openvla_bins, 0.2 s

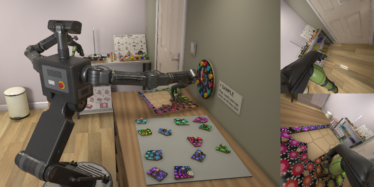R 244 37 1692, -1 92 39, -70 -29 65, 7, tips 15 36 124, 24 58 125, 7 58 125, -10 42 59, -22 40 54. L -494 -291 1951, 0 92 40, -49 34 -80, 96, tips 15 12 123, 21 -106 124, 4 -106 125, -13 -107 122, -28 -104 102. Base. Camera 748, 0 -92 -40

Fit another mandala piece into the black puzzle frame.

131 129 126 128 128 128 0 128 128 128 128 128 128 128 128 128 128 128 128 128 128 128 128 128 128 128 128 128 255 128 128 128 128 128 128 128 128 128 128 128 128 128 128 128 128 128 128
